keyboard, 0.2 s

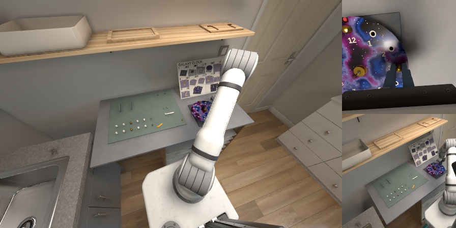R 354 656 631, 0 100 1, 96 -1 28, 12. Base. Head -21 50. Camera 705, 0 76 65, 100 0 0

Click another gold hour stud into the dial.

> f2 z12
